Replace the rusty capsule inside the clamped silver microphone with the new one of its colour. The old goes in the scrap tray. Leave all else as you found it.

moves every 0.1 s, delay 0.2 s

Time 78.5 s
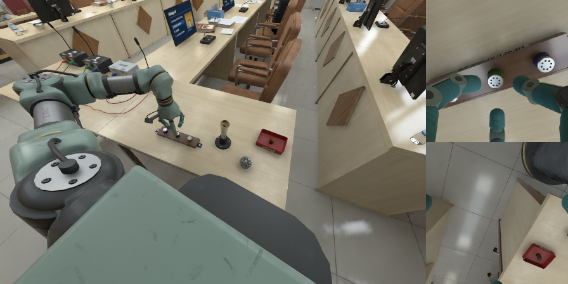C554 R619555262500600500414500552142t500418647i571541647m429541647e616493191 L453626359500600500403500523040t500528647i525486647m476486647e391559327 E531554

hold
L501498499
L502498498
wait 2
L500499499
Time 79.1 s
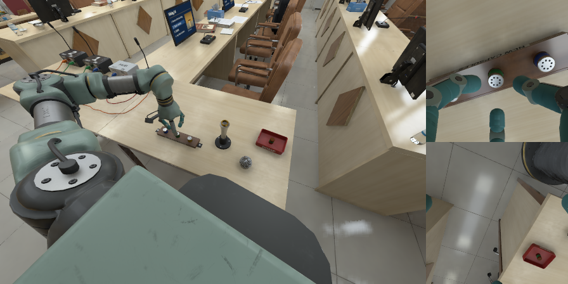C554 R619555262500600500414500552142t500418647i571541647m429541647e616493191 L454626358500600500403500523040t500528647i525486647m476486647e391559327 E531554

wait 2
L500507500t500497499i496502499m503502499
L500516500t500492497i490505496m509505496
L500521499t500497499i496502499m504502499
L500521499t500493498i491505497m509505497
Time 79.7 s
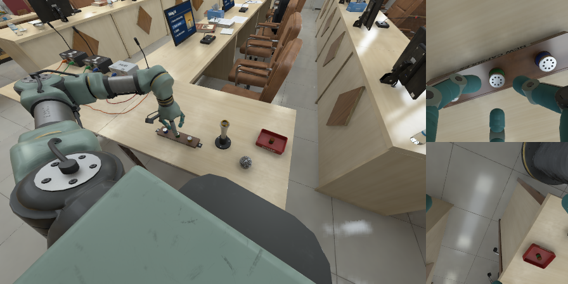C554 R619555262500600500414500552142t500418647i571541647m429541647e616493191 L454628359500600500403500523037t500526646i523487647m477487646e392560327 E531554

L500517499t500502502i503498502m497498502
L500513499
L500507499
Lt500502500
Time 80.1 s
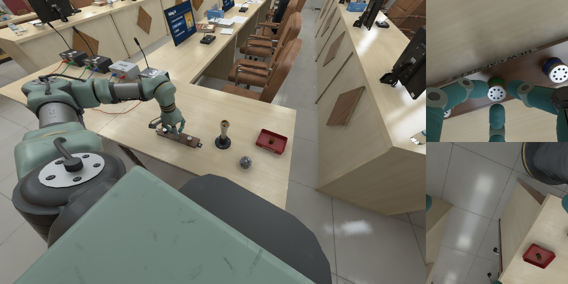C554 R619555262500600500414500552142t500418647i571541647m429541647e616493191 L454635359500600500403500523026t500522646i518490645m482490645e392562328 E531554

hold
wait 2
Lt500496500i496502500m503502500
Lt500495500i496503500m504502500
Li495503500m504502500
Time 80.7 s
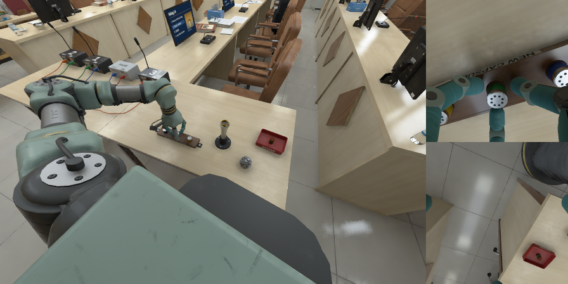C554 R619555262500600500414500552142t500418647i571541647m429541647e616493191 L454637359500600500403500523032t500524646i521488647m479488646e392562328 E531554

Lt500495500i495503500m504502500
Lt500495500i495503500m504502500
Lt500495500i495503500m504502500
Lt500501500i499500499m504502500
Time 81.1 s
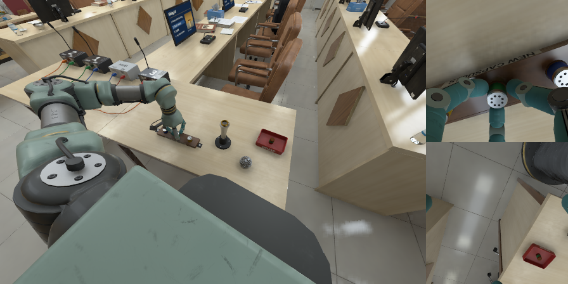C554 R619555262500600500414500552142t500418647i571541647m429541647e616493191 L454637359500600500403500523020t500518647i515491647m484491647e392562328 E531554

Lt500495498i493504496m506504497
Lt500486493i482511489m516510490
Lt500482491i478513486m520511487
L500497499i479512487
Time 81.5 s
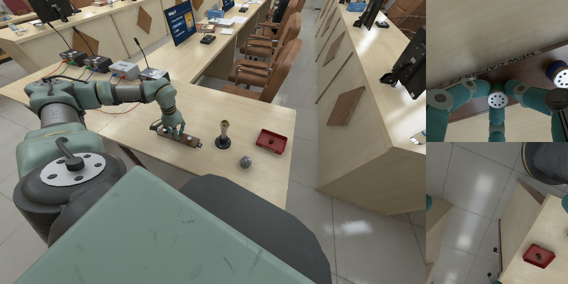C554 R619555262500600500414500552142t500418647i571541647m429541647e616493191 L454637359500600500403500523018t500518647i514492647m485492647e392562328 E531554

L500492499
L500484499m519511488
L501474499
L504465498
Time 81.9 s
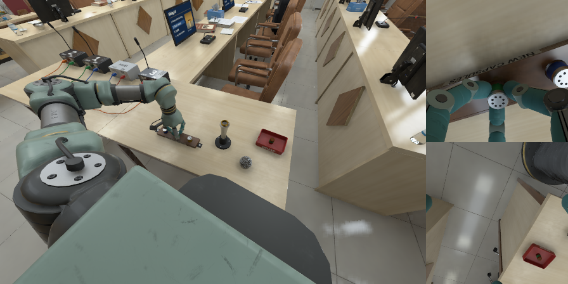C554 R619555262500600500414500552142t500418647i571541647m429541647e616493191 L454636359500600500403500523016t500517646i513492646m486492646e392562328 E531554

L515459497
L527456495
L539458493
L546460492
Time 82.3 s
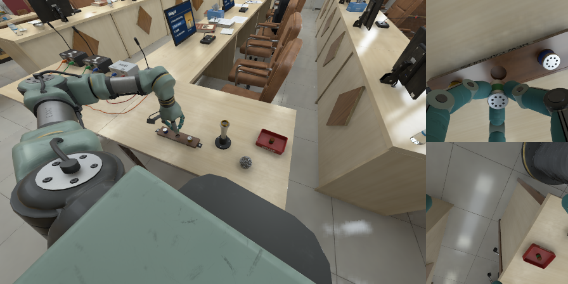C554 R619555262500600500414500552142t500418647i571541647m429541647e616493191 L459621358501600500403501523016t500517646i513492646m486492646e394559330 E531554

L550462492
L551462492
L551464491i481513488e549486528
L551466491
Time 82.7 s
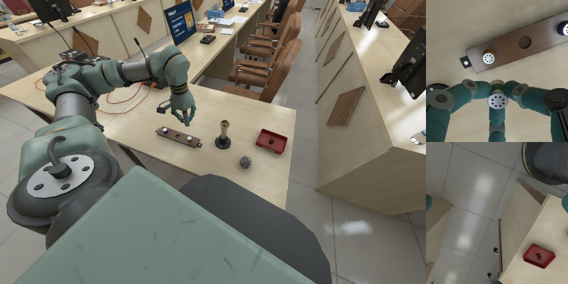C554 R619555262500600500414500552142t500418647i571541647m429541647e616493191 L474608356500600500403500523016t500517646i513492646m486492646e409557340 E531554

L552472491
L553477491
L552489491
L547499492
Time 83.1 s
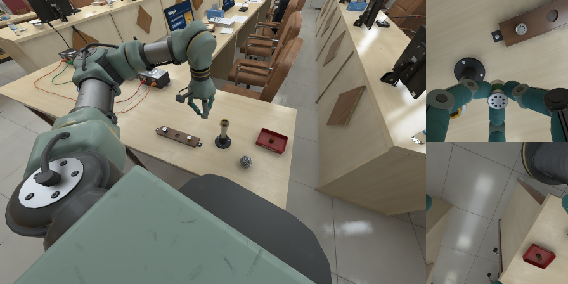C554 R619554262500600500414500552142t500418647i571541647m429541647e615492191 L494596353500600500403500523016t500517646i513493646m486492646e428550349 E531554

L531510494
L516516497
L504513499
hold
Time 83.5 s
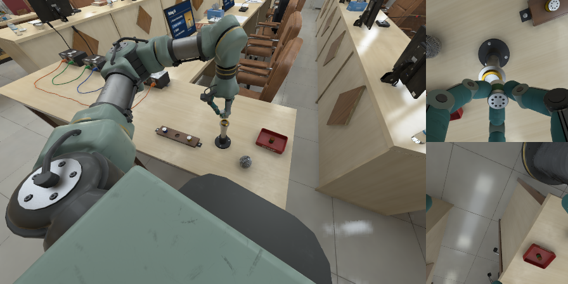C554 R618554262500600500414500552142t500418647i571541647m429541647e615492191 L509596351500600500403500523016t500517646i513493646m486492646e440552352 E531554

hold
hold
hold
hold
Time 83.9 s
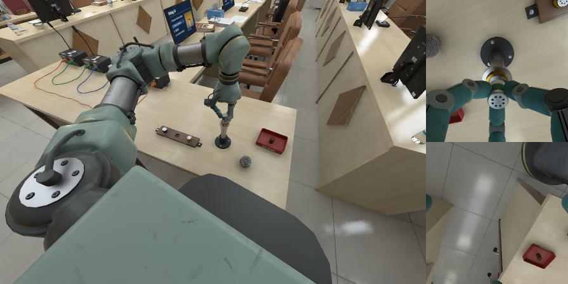C554 R618554261500600500414500552142t500418647i571541647m429541647e615492191 L510599351500600500403500523016t500517646i513493646m486492646e441553352 E531554

hold
L498499499
hold
L498499499
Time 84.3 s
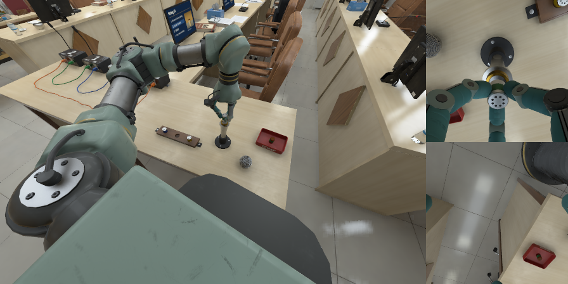C554 R618554262500600500414500552142t500418647i571541647m429541647e615492191 L510599351500600500403500523016t500517646i513493646m486492646e441553352 E531554

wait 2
L499500499
hold
L500502499
L500503499
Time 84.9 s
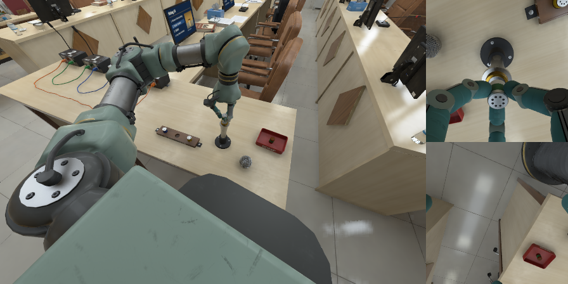C554 R618554262500600500414500552142t500418647i571541647m429541647e615492191 L510599351500600500403500523016t500517646i513493646m486492646e440554352 E531554

L499504499
L499504499
L499504499
L499504499
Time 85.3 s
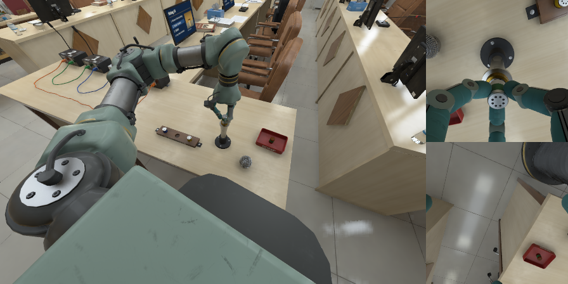C554 R618554262500600500414500552142t500418647i571541647m429541647e615492191 L510601351500600500403500523016t500517646i513493646m486492646e440555352 E531554

L499504499
L499505499t500481490i479514486m521514485
L499499500t500479488i476516482m525516481
L499499499t500478487i474517481m526517480
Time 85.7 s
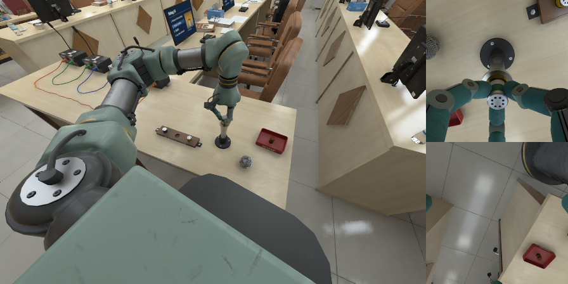C554 R618554262500600500414500552142t500418647i571541647m429541647e615492191 L510602351500600500403500523015t500516646i513492646m486492646e440555352 E531554

hold
L499499499
hold
hold
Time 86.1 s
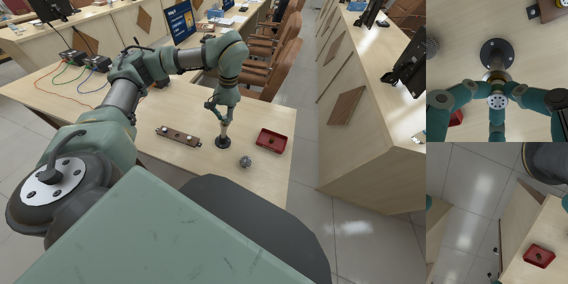C554 R618554262500600500414500552142t500418647i571541647m429541647e615492191 L510602351500600500403500523015t500516646i513493646m486492646e440555352 E531554

L499499499t500479488i476516482m525516481
L500500500t500484492i482513489m519512488
L499500501
L498500501
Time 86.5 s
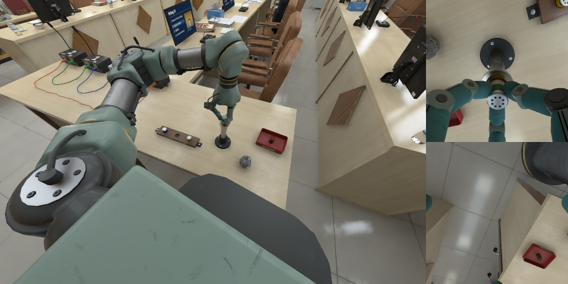C554 R618554262500600500414500552142t500418647i571541647m429541647e615492191 L510602351500600500403500523015t500516646i513493646m486492646e440555352 E531554

L496500500i481513488
L496500498t500483491i480514487m520513486
L496500497t500481489i477515484m522515484
L497500496t500479488i475517482m525516481
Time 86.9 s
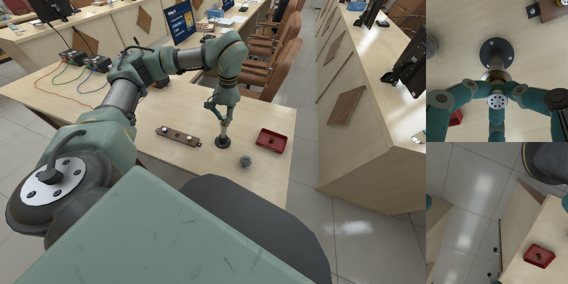C554 R618554262500600500414500552142t500418647i571541647m429541647e615492191 L510602351500600500403500523016t500516646i513492646m486492646e440555352 E531554

L498500496t500478487i474517480m526517480
L500500496
L501501497i474517481
L501501498
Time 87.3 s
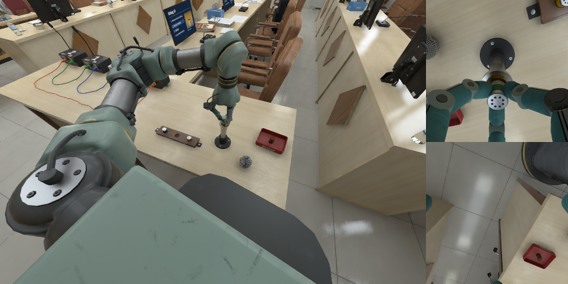C554 R618554261500600500414500552142t500418647i571541647m429541647e615492191 L510602350501600500403500523015t500516646i513493646m486492646e440555352 E531554

L501501500
L500500501
L499500501
L498500501
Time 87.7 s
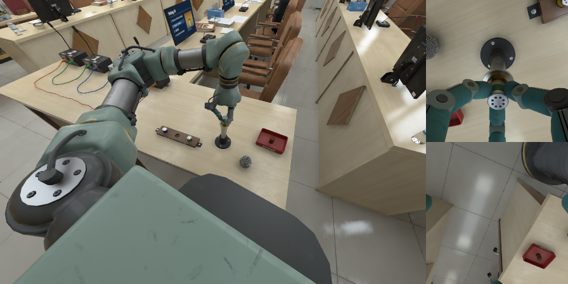C554 R618554262500600500414500552142t500418647i571541647m429541647e615492191 L510602351500600500403500523015t500516646i513493646m486492646e441555352 E531554

L497500499t500483491i481514487m520513486
Lt500484492i483513489m518512488
L498499498
Lt500482490i480514486m521514485
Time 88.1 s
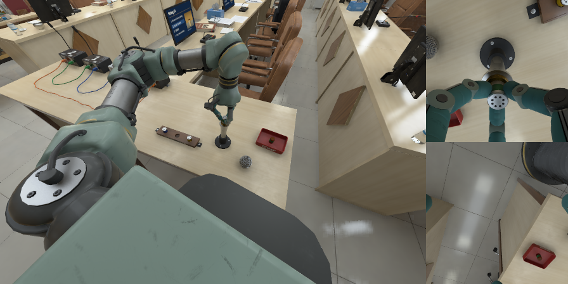C554 R618554262500600500414500552142t500418647i571541647m429541647e615492191 L510602351500600500403500523016t500516646i513493646m486492646e440555352 E531554

L498499498t500479489i477516484m524515483
Lt500477487i474517481m526517480
hold
hold
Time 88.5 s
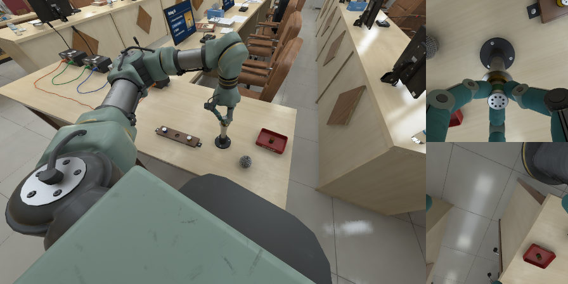C554 R618554261500600500414500552142t500418647i571541647m429541647e615492191 L510602351500600500403500523015t500516646i513493646m486492646e440555352 E531554

L499500499i475517481
L499501499
L499502499
hold
L499501499
hold
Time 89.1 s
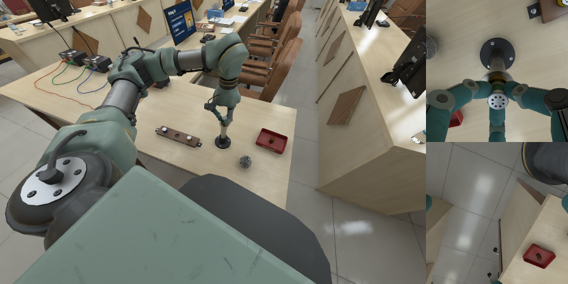C554 R618554261500600500414500552142t500418647i571541647m429541647e615492191 L510603351500600500403500523015t500516646i513493646m486492645e440556352 E531554

Lt500479488i478515484m523515483
Lt500484492i483513489m518513488
hold
hold
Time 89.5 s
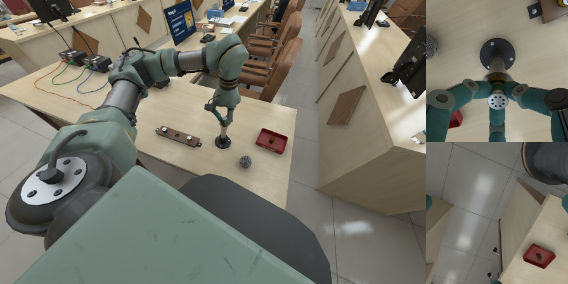C554 R618554261500600500414500552142t500418647i571541647m429541647e615492191 L510603351500600500403500523015t500517646i513493646m486492646e440556352 E531554

Lt500491496i491507495m510507495
Lt500499500i499500500m501500500
Lt500501500i501499500m499499500
Lt500502499i502499499m498499499
Lt500503499i503499499m497499499
